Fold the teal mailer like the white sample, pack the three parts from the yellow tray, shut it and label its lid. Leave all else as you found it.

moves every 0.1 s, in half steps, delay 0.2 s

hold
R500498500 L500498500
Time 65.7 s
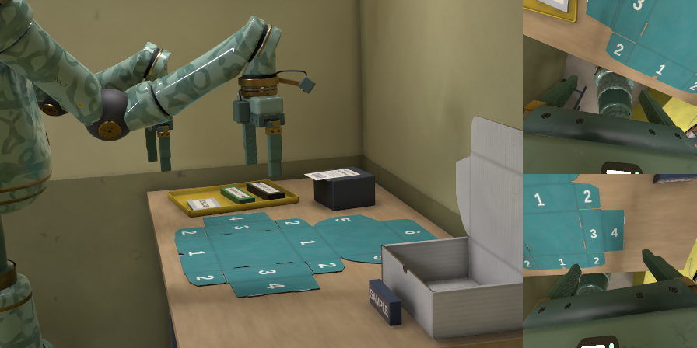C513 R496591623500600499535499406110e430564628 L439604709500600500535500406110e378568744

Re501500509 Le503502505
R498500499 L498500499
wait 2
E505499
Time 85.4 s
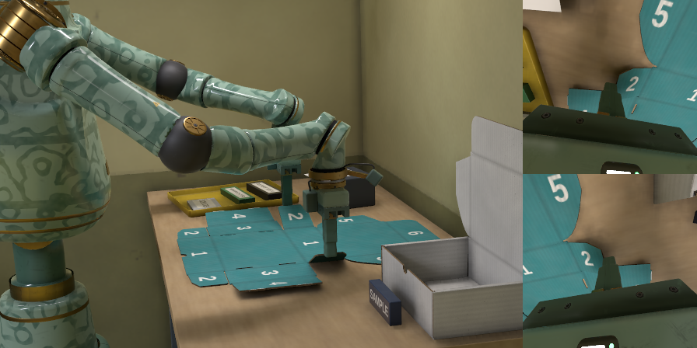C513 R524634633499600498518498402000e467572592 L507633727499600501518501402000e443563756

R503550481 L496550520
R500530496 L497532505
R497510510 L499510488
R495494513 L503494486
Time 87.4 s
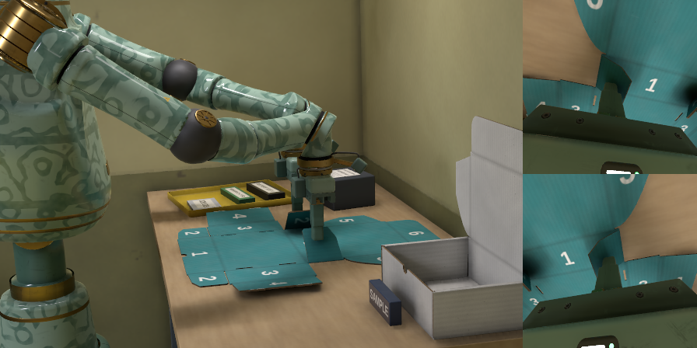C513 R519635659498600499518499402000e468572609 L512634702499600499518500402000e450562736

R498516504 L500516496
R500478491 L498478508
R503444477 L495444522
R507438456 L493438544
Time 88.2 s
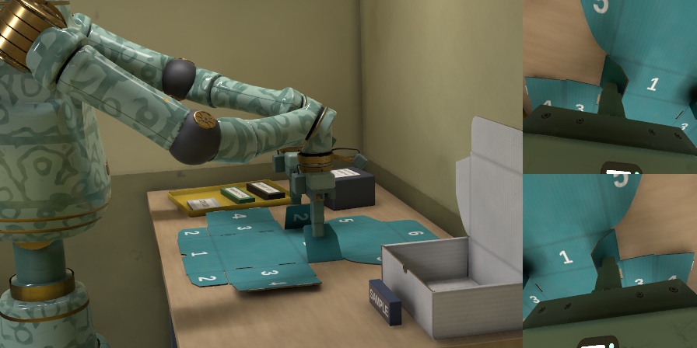C513 R520631654499600499518500402000e469571604 L511630707500600499518499402000e449561743

R446496419 L419494554
R419500430 L396500533
R406504443 L390506516
R398510453 L386510505
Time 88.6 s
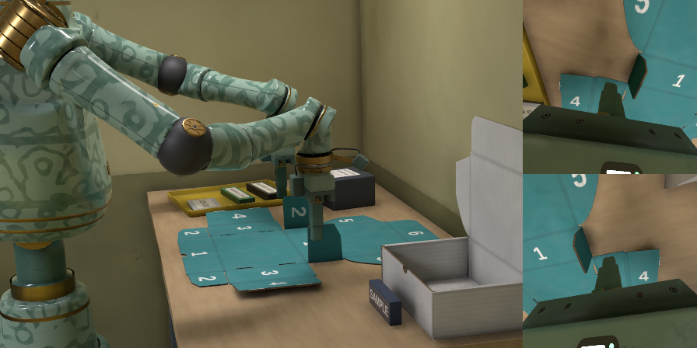C513 R517629637499600500518500402000e465573587 L502627721500600499518499402000e441560762

R395514458 L385512500
R394518462 L386516498
R395522463 L389522496
R398534466e438506447 L393534493
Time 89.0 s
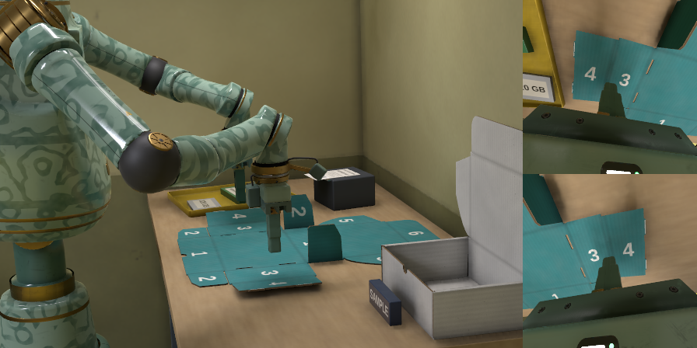C513 R496630626499600500518500402000e454574568 L478629724501600500518499402000e428562776

R408542474 L403542491
R442530485 L440530493
L479510498499500502500
hold
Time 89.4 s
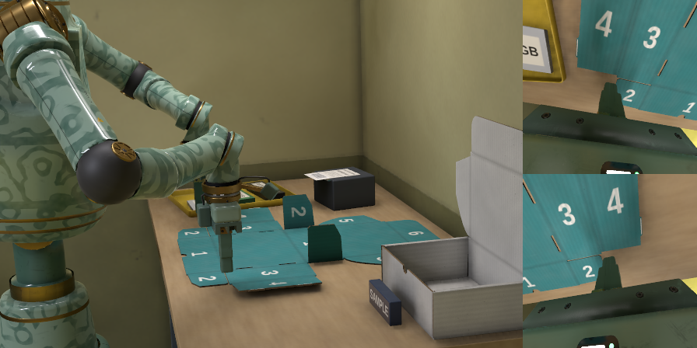C513 R475637619499600500518500402000e441575556 L456636723500600500518500402000e417565783

hold
hold
hold
hold
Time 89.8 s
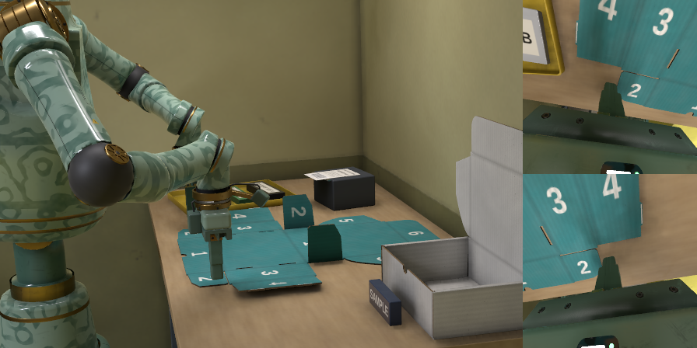C513 R473638618498600500518500402000e439575555 L454637722500600499518499402000e416566783

R500500500
hold
hold
R498516504 L504516502
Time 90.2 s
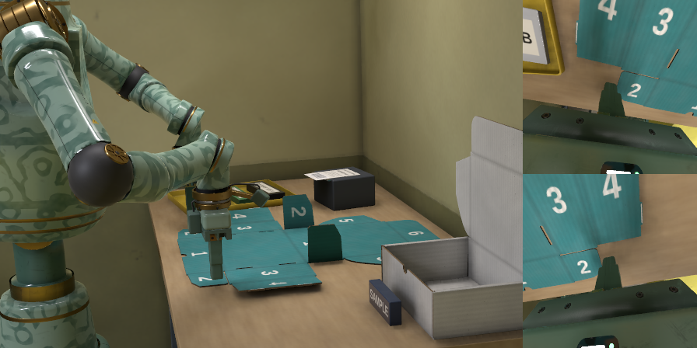C513 R473638618498600500518500402000e439575555 L454637722500600499518499402000e416566783

R497530505 L507532504500502500500
R496530507500502500500 L505530498
R496520507 L503520495
R498510508 L500510491
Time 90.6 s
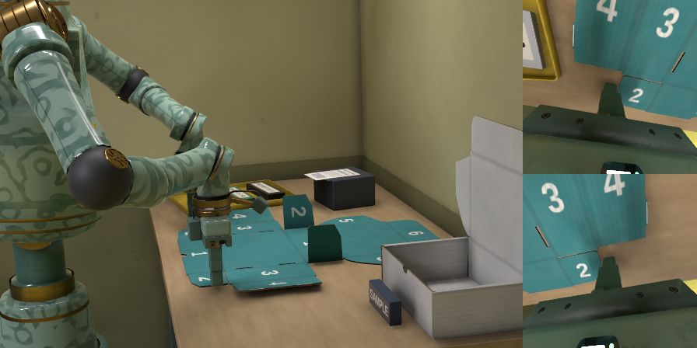C513 R472643619498600500518500402000e439577556 L455641723499600499518499402000e416567782

R498504508 L500502491
R498504512 L501502489
R496502516 L504500488
R497496514 L502492492
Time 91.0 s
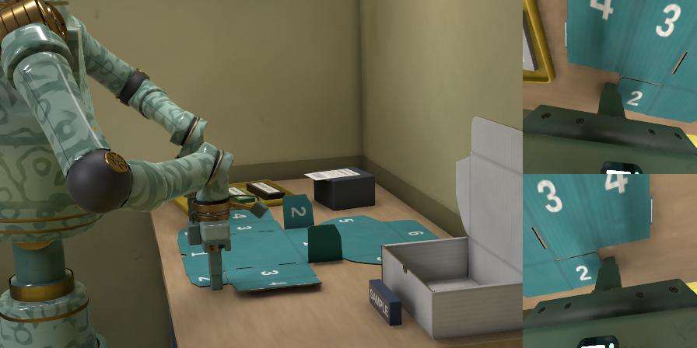C513 R472644620499600499517499401000e439578557 L455643721500600500517500402000e416569780

R499484511 L503482495
R498470512 L501470489
R493460517 L502460483
R492456528 L503454472
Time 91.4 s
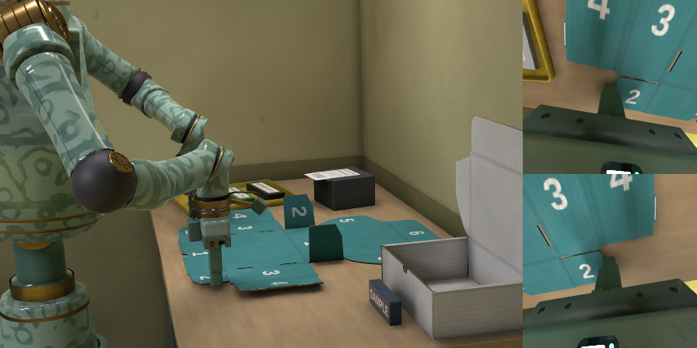C513 R472642621498600498517499401000e439578558 L455641721499600500517500402000e417569780

R492460532 L505460469
R497492510 L500494491
R502532483 L495532518
R505552473 L493552526
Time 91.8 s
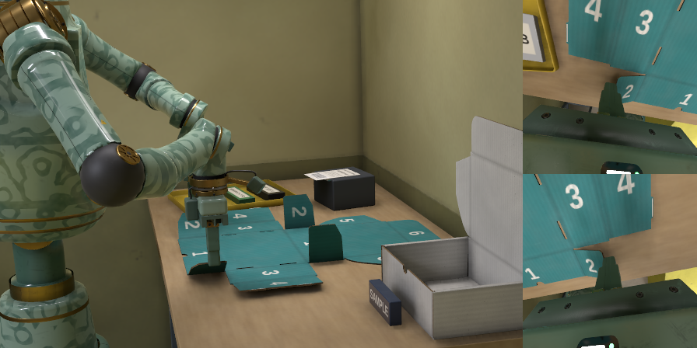C513 R471634624499600498517498401000e443576559 L456632717499600501517501402000e421565780

R501550480 L494550520
R500532496 L498532504
R498512512 L501512489
R498494517 L503494486
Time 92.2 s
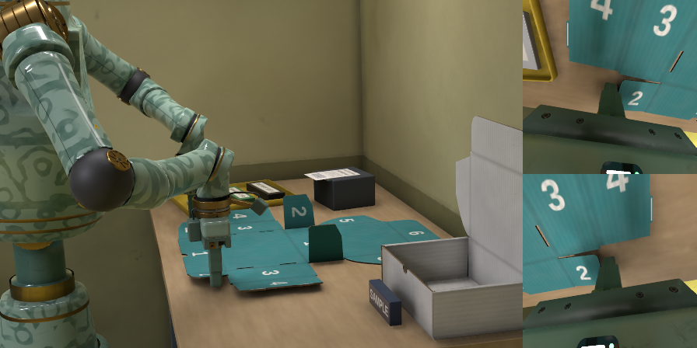C513 R472644620498600499517500401000e439577557 L455642722499600499517500402000e417568781

R498486512504500500500 L503484490497500501500
R496476516519500503500 L503476486481500497500
R494470520537500506500 L502470479463500494500
R492464528545498508500 L502464471453500491500
